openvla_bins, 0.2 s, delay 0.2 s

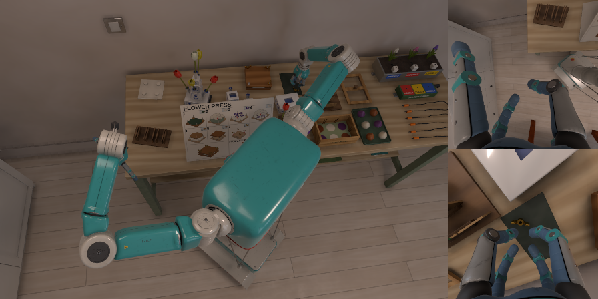R 403 -369 1694, -4 45 89, -37 -83 41, 28, tips 0 -20 123, 21 0 123, 0 21 123, -21 0 123. L -375 34 1062, -29 23 93, 64 -67 37, 24, tips 0 19 123, 94 0 110, 0 -18 123, -96 0 108. Base. Camera 1390, 4 -45 -89

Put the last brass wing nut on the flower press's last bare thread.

128 128 128 128 128 128 58 128 128 128 128 128 128 128 128 128 128 128 128 128 128 128 128 128 128 48 128 128 128 128 128 128 128 128 128 128 128 128 128 128 128
